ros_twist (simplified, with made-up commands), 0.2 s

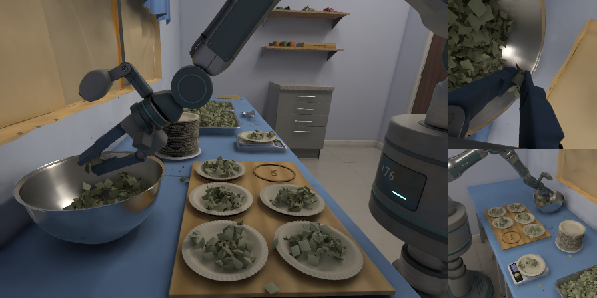R 852 65 150, 81 6 -58, 58 6 81, 13. Base. Camera 616 531 342, -6 -94 -33, -100 5 3

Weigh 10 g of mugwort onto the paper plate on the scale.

twist: {linear: {x: 0.042, y: 0.094, z: 0.091}, angular: {x: 0.02, y: 0.00, z: 0.00}}
gripper: {position: 0.013}
cmd_vel: {linear: {x: 0.000, y: -0.001}, angular: {z: 0.01}}
